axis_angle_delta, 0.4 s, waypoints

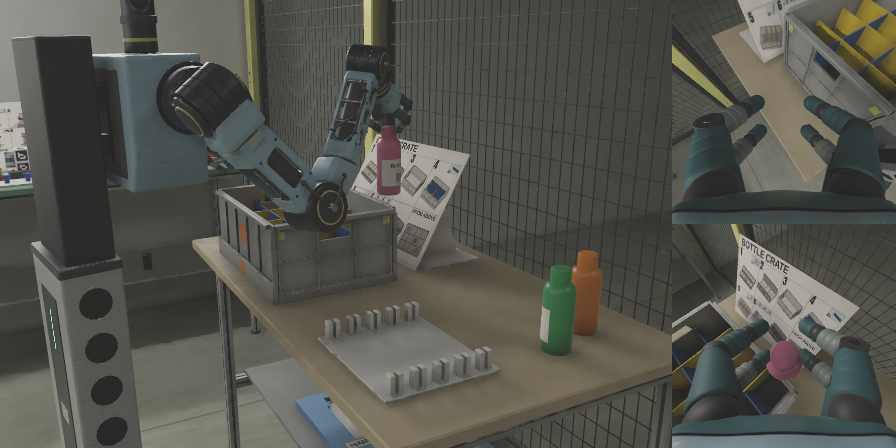R 569 -88 347, 65 46 -61, 58 -82 0, 30, tips 19 -23 131, 19 23 131, -19 23 130, -19 -22 130. L 422 420 203, 54 -54 -64, -70 -71 0, 40, tips 19 28 131, 19 -28 131, -19 -28 131, -19 28 131. Base. Camera -385 -1209 525, 56 78 -27, 81 -59 -2

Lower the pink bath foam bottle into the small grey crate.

right position: -1.4 16.4 0.1; rotation: 0.01 0.02 1.00 6.9; gripper: 2.9; thumb: 0.0 0.0 0.0; index: 0.0 0.0 0.0; middle: 0.0 -1.2 -0.4; ring: 0.0 1.2 -0.4
left position: 0.0 0.0 0.0; gripper: 4.0; thumb: 0.0 0.1 0.0; index: 0.0 0.0 0.0; middle: 0.0 0.0 0.0; ring: 0.0 0.1 0.0
base: 0.0 0.0 0.0
